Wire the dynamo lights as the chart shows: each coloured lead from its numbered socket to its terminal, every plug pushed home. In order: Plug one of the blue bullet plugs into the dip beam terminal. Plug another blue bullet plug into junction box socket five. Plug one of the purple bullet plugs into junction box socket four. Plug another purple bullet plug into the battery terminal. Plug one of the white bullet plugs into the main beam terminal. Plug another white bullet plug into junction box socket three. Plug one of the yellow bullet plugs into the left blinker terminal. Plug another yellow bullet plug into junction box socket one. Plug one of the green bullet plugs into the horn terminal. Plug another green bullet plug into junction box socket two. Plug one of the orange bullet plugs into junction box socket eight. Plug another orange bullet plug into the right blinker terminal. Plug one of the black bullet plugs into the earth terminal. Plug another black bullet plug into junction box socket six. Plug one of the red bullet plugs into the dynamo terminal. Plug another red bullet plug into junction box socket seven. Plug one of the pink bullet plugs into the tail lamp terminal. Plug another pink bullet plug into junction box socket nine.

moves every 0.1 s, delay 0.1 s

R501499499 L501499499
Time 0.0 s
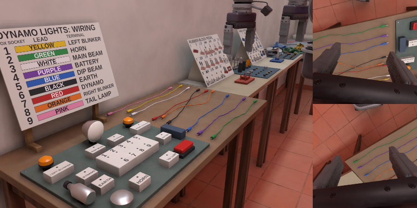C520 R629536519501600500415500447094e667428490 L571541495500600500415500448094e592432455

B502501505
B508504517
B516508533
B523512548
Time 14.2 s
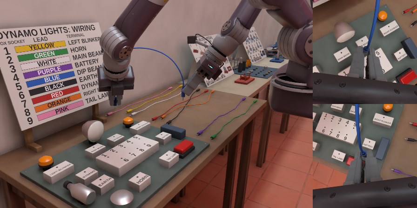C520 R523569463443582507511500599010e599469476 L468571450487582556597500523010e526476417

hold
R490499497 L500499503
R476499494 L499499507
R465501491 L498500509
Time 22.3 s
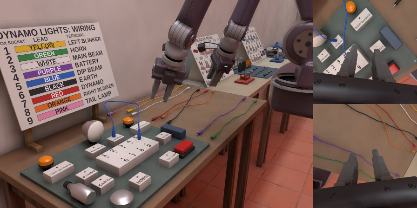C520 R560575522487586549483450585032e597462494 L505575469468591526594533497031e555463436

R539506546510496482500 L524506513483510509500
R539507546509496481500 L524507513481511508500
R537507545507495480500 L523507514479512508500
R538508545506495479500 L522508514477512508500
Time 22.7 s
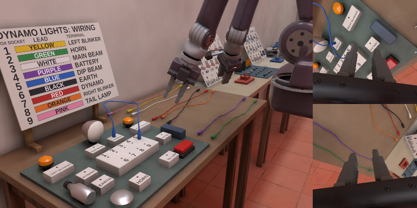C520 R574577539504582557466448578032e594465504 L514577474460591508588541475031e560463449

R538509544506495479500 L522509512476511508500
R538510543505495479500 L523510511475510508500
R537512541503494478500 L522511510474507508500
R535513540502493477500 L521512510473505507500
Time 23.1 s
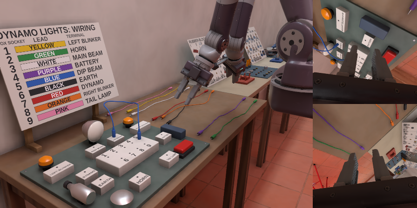C520 R592583561526573563442460571032e590473518 L524582480447582479576535445031e566471470

R533516538500491477500 L521514509473501504500
R531518536499490476500 L521517508473496502500
R530523534499490476500 L522523507475492500500
R528529532498491478500 L523529507478490497500
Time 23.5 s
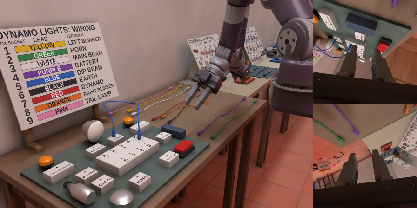C520 R605591577541563566423485562032e588487533 L534590484446565446577513438031e572491487

R522531524498495484500 L519532507485493496500
R514529514498499491500 L513531505493497497500
R508520506 L507522501498500499500
R503507501 L502509499
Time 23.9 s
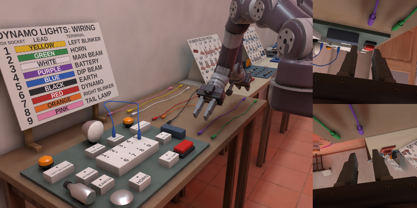C520 R612604585548558566419500559032e588501542 L540603487452557433581500442031e575509494

L500502499501500500500
hold
hold
L499499499
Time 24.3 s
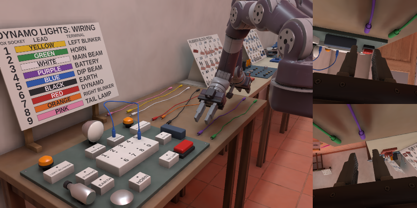C520 R612604585548558566419500559032e588502542 L540604487452557433581500442031e575510494

hold
R500499498 L498499497
hold
hold
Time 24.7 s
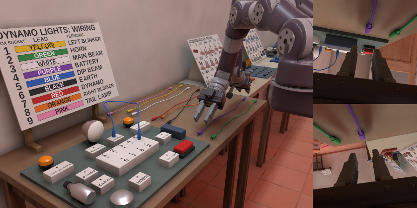C520 R612604585548558566419500559032e588502542 L540603487452557433581500442031e574510494

hold
R501502500 L501503500
R502506501 L502506501
R502510501 L502511502
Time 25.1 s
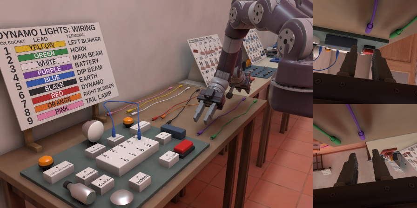C520 R612605585548558566419500559032e588503543 L540605487452557433581500442031e574511494

R502513501 L501514501500501500500
R502515501 L501516500
R501514500 L501516500
R500511499500499500500 L501512499
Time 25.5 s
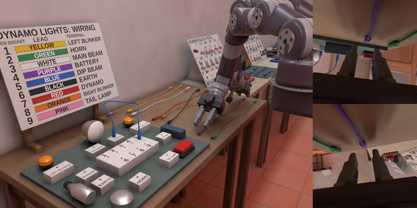C520 R613612586548558566419500559032e588510544 L541612488452557433581500441031e575518495

R500507498 L500507499
R500503499 L500504498
hold
hold
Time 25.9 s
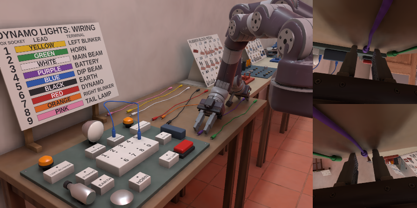C520 R613614586548558566419500558032e588512545 L541614488452557434581500441031e575520495

hold
R500499498501500500468 L500499499500500500468
hold
R500499499500500500500
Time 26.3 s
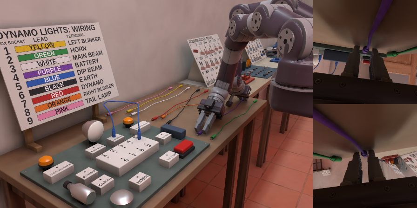C520 R613614586548557567419500558010e587512544 L540614488452557434581500441011e575520495

hold
hold
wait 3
L501500499
hold
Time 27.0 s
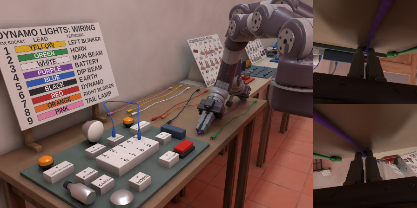C520 R613614586548558566419500558010e587512544 L541614488452557433581500441010e575520495

hold
R498487495502501503500 L498487496503497503500
R495475491503502506500 L496476493507493507500
R492472487506506512500 L494472491512490512500
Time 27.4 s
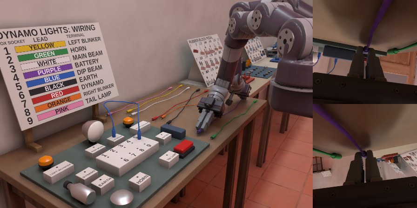C520 R611608584545559567420493560010e587507542 L539608487452559435584510447010e574514495

R490474485509510517500 L492474490517489516500
R488477485509513521500 L491477491521489516500
R487480484509515524500e498474486 L491480492522490513500e497479492
R488482483509515525500 L491482493523490510500
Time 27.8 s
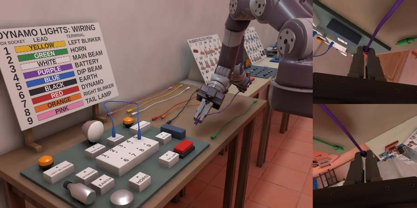C520 R607600578540562568438464569010e587495536 L536600484449565444586539466010e572499490

R486483482507514525500 L491483492525491507500
R483483478505513525500 L490482490525493503500
R479480473504512526500 L488481488525494499500
R475479468502511527500 L486480485526493495500
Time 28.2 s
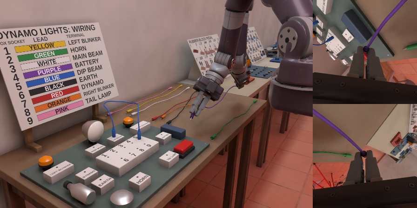C520 R599592569527569567471439574010e588483526 L531592480451580467586551494010e568481478

R471479464500510527500 L485480484526492493500
R470481462498509526500 L485481483525490492500
R468482460496508525500 L484481481525487491500
R467484458494507523500 L483482480523488491500
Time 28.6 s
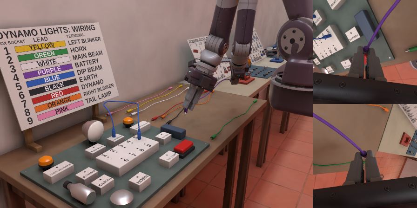C520 R586584553508577564507436576010e593471512 L524584473464593494590536525010e561466456

R465485455493505523500 L481483480522490492500
R465486454492502520500 L481485479519494493500
R465487453490500518500 L480486478517497494500
R465489452489499517500 L479486479515499495500
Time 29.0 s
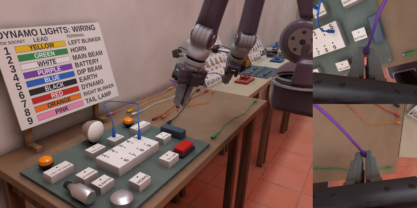C520 R571578533486582555529450582010e599464499 L515577463475595520589515542010e556460437

R465490452488499516500 L479488479514500496500
R464491452488499515500 L478489478514501497500
R465491452487499513500 L478490477513502498500
R466492451487498512500 L478492476511503499500
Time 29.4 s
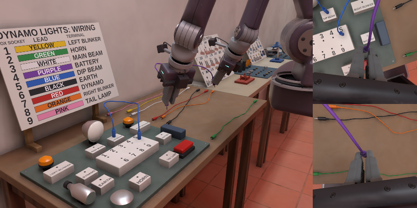C520 R554574510466585539538475589010e602462491 L504572452481589542591500541010e548459425

R466493451488497511500 L478493476509503500500
R466494451490496509500 L477494476507503501500
R466495450491495508500 L477495475505502503500
R465496451492494508500 L477496476503500503500
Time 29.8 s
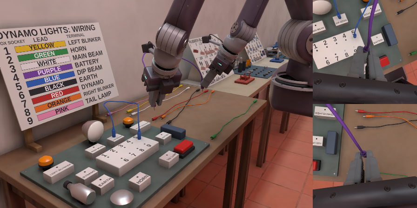C520 R538572489453585525535492593010e601463484 L494570441481584551593498538010e541462415

R465497454494493507500 L478497480502499503500
R465498460496494506500 L481499489501498503500
R464501465497495504500 L484502497
R465507472498497503500 L488507506500498502500
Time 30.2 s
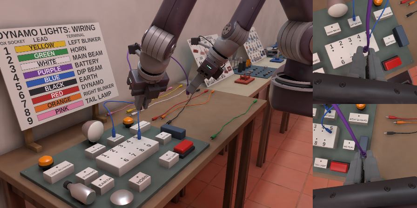C520 R523573473446583518529499596010e595469477 L485571437478582552592500540010e537466411

R466514478499498502500 L491513513
R473524484 L494522513
R481534489 L497531510
R489540494 L500538506
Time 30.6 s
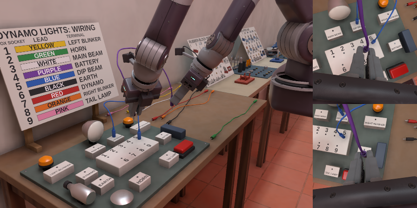C520 R512585466446582517529499596010e585481472 L482582442477582552592500540010e531473414

R495541497 L502539503
R500536499 L503534501
R502528500 L503527500
R502515501 L503515500
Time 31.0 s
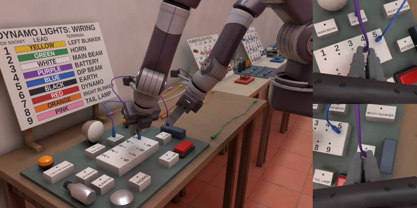C520 R511600466445582517528499596010e581494470 L482596442477582553591500540010e525485413

hold
hold
hold
L501499500
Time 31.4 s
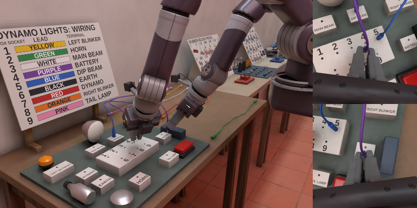C520 R511600466445582516528500596010e580495470 L482597442476582552591501541010e525486414

hold
L501499501
R502499501
hold
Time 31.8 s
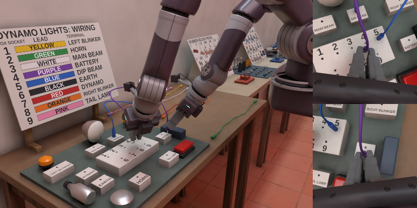C520 R511600466445582516528500596010e580495470 L482597442476582552591500541010e525487414

hold
hold
R496499502 L499499506
R490499504500500501500 L497499511
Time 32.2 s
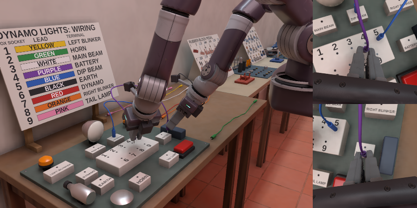C520 R510600466445582516528499596010e580496471 L482597443476582552591500541010e525487414

R489500505 L497500511
R491501503 L498501509
R496502501500500501500 L499502505500500500500
R500503501 L501503501
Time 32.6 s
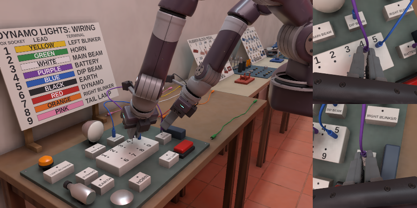C520 R506601468444581516528500596010e578498471 L480598447477582552591500540010e524488417

R501504500 L502504500
R501504500 L502504500
R502505501 L501505500
R502505501 L501505500
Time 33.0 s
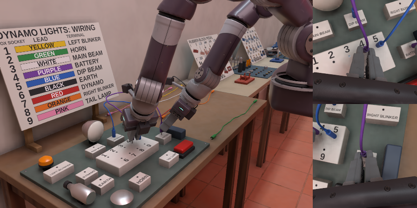C520 R506603468444581516528500596010e578500471 L480600447477582553591500540010e523490417

hold
hold
hold
hold
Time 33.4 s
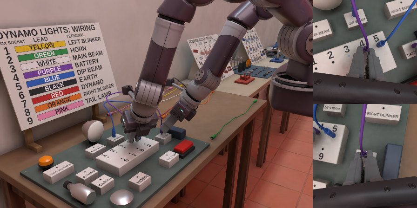C520 R506604468444581516528500596010e577501471 L480601447477582553591500540010e523491417

R501504500 L501503500
R501507500 L501506500
R501509500 L501508500
R501511501 L501510500
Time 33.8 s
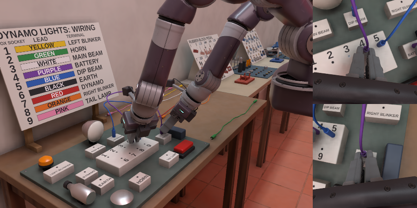C520 R506605468443581517528500596010e577502471 L480602447476581553591501540010e522492417

R501510501 L501509500
hold
hold
R502502500 L501501500
